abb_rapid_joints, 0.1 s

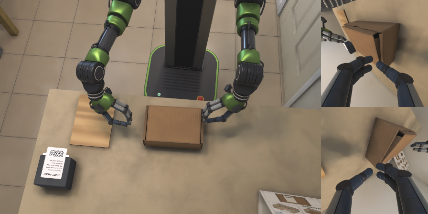R joints 12 5 88 18 -63 -111, 591 -185 103, 34 76 -56, -44 65 62, 7, tips 0 -12 145, 12 12 147, -12 12 147. L joints 1 -3 102 4 -74 -81, 546 121 118, 41 -68 -61, 17 71 -69, 7, tips 0 12 145, 12 -12 147, -12 -12 146. Torso joints 781. Base. Camera 947 14 1193, -37 -7 -93, -13 99 -2
T_ROB_R: MoveAbsJ [12.2,4.6,88.2,18.0,-62.7,-111.0], vmax, fine, tool0;
T_ROB_R: g_MoveTo 6.8;
T_ROB_R: Set_thumb [0.0,-12.3,145.4];
T_ROB_R: Set_index [11.5,11.7,146.9];
T_ROB_R: Set_middle [-11.5,11.5,146.7];
T_ROB_L: MoveAbsJ [0.6,-3.2,102.2,4.4,-74.1,-81.4], vmax, fine, tool0;
T_ROB_L: g_MoveTo 7.0;
T_ROB_L: Set_thumb [0.0,12.3,145.2];
T_ROB_L: Set_index [11.5,-11.7,146.7];
T_ROB_L: Set_middle [-11.5,-12.0,146.3];
Set_torso [781.0];
Set_base [0.0,0.0,0.0];

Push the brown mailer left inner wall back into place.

T_ROB_R: MoveAbsJ [12.4,4.7,88.5,18.2,-63.1,-111.1], vmax, fine, tool0;
T_ROB_R: g_MoveTo 6.7;
T_ROB_R: Set_thumb [0.0,-12.3,145.6];
T_ROB_R: Set_index [11.5,12.2,146.3];
T_ROB_R: Set_middle [-11.5,11.3,146.2];
T_ROB_L: MoveAbsJ [-5.8,0.3,103.3,0.3,-89.7,-69.6], vmax, fine, tool0;
T_ROB_L: g_MoveTo 7.1;
T_ROB_L: Set_thumb [0.0,12.2,145.6];
T_ROB_L: Set_index [11.5,-11.3,146.5];
T_ROB_L: Set_middle [-11.5,-12.3,146.5];
Set_base [-0.1,0.0,0.0];
